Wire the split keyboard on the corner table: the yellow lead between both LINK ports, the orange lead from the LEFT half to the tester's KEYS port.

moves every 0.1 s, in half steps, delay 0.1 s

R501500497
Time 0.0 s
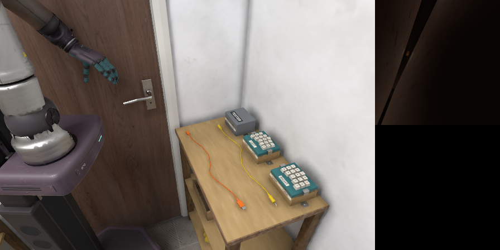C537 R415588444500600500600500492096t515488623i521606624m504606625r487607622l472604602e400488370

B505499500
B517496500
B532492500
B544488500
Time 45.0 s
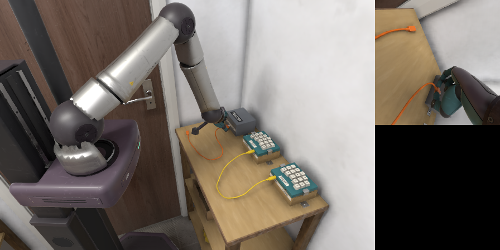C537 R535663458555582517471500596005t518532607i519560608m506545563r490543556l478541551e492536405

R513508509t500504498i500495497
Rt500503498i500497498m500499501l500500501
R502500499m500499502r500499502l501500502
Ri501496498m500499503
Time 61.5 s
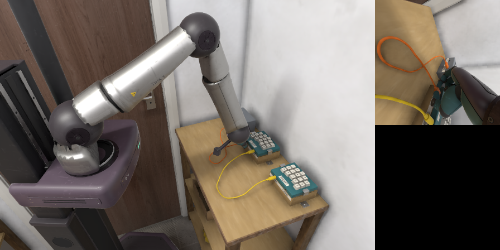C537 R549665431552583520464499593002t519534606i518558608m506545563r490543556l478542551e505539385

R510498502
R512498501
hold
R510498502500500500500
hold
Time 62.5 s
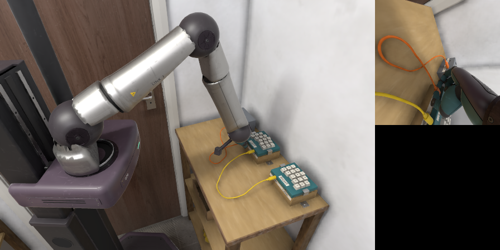C537 R550665431552583520463500593002t519534606i518558608m506545563r490543556l477542551e505539385

hold
R512498501
R512498501
hold
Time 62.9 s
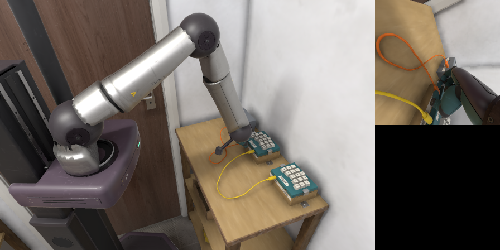C537 R551665431552583520463500593002t520534606i518558608m506545563r490543556l477542551e505539385

hold
hold
hold
hold
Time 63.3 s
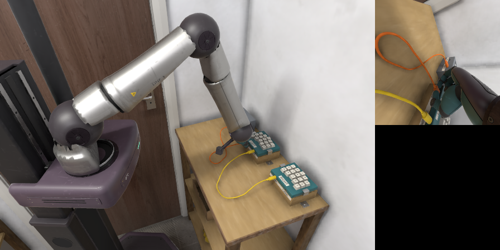C537 R551665431552583520463500593002t520534606i518558608m506545563r490543556l477542551e505539385

R509498500
hold
R510498502
R512500501
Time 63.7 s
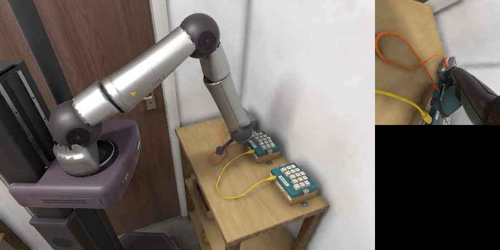C537 R551665431552583520463500593002t520535606i518558607m506545563r490543556l477542551e505539385

hold
R514500502t498520488l501500500
R517498503
hold
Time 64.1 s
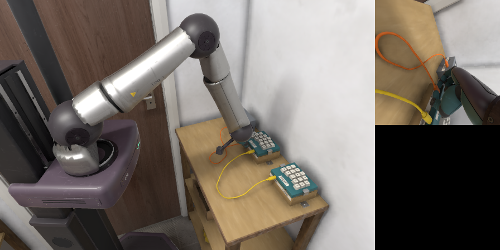C537 R551665431552583520463500593002t520535606i518558607m506545563r490543556l478542551e505539385

R512498501
hold
hold
R502498499
R494498496t499516491i504484490
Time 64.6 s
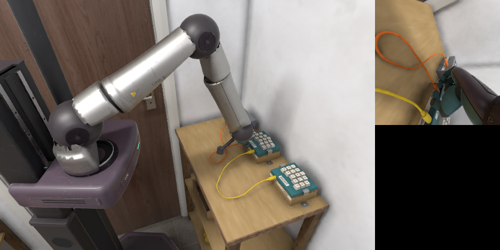C537 R552665432552583520463500593002t520534606i518558607m506545563r490543556l478542551e505540385

R492498497t499506497i501494497
Rt500499500i500501500
R494498496498500501500t501496501i500503500
Rt501494501i500505499
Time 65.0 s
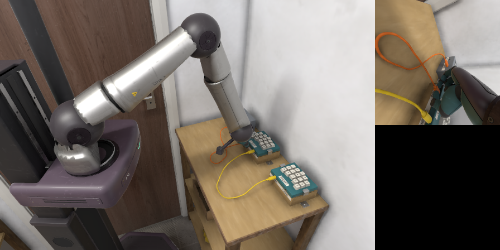C537 R552665431552583520464500593003t520534606i518559608m506545563r490543556l478542551e505539385

Rt499492501i499508500m500499505r500498503l501498502
Rt498497499i499506500m500498507r500499503l501497503
R497498499i499503500m500498507r500498507l500499504
Rt499501499m500500506r500500504l500499503
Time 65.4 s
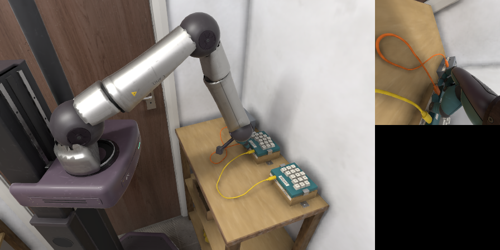C537 R551665431552583519464501593013t519527607i517566608m506544568r490542559l479539553e505539385

Rt499501500m500500505r500500504
Rr500500502l500500502
Rl500500502
Rr500500502
Rr500500502l501500502
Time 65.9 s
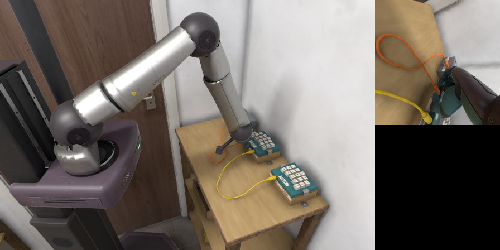C537 R551665431552583519464501593012t518528607i517566607m506543574r490541564l478539557e505539385

R496494497r500499501
R493476495r500499501l500500502
R487454487l500500501
R476430470502502499500
R461420450502504499500
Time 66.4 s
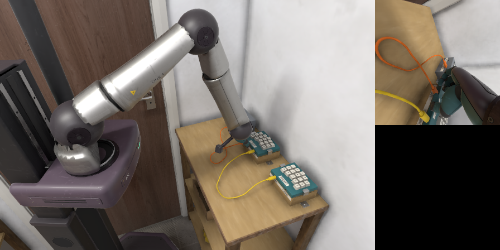C537 R550662431552583519464501593012t518528607i517566607m506543574r490540566l479539560e504536385

R450420429502506499500
R440428412501508497500
R434442401501508497500
R434454397501508497500
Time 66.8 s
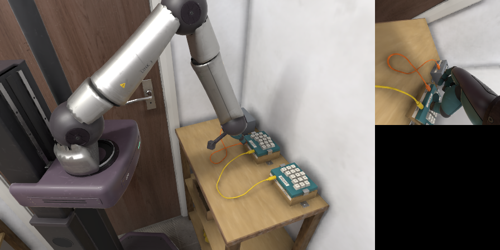C537 R543648420553583519467500594012t518528607i517566607m506543574r490540566l479539560e497522378

R442468408
R453478425500504500500
R470488455
hold
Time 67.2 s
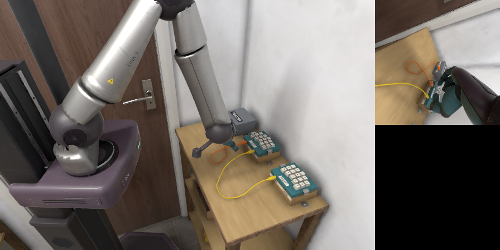C537 R533642404555582517470500595012t518528607i517566607m506543574r490540566l479539560e491513370

hold
hold
hold
hold
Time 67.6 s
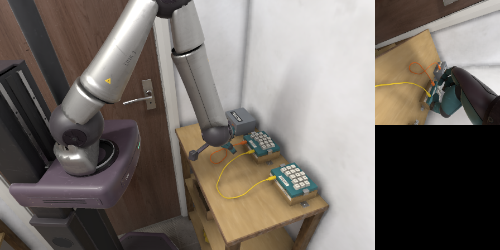C537 R531641401555582516471500596012t518528607i517566607m506543574r490540566l479539560e490512369

hold
hold
hold
hold
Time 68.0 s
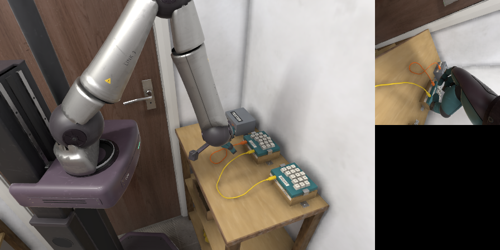C537 R531641401555582516471500596012t518528607i517566607m506543574r490540566l479539560e490512369

hold
hold
hold
hold
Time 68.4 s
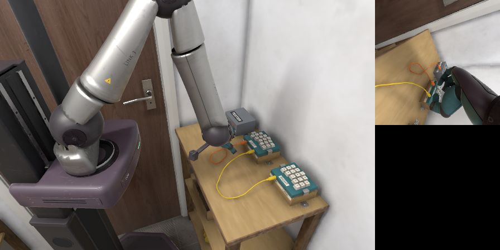C537 R531641401555582516471500596012t518528607i517566607m506543574r490540566l479539560e490512369

done
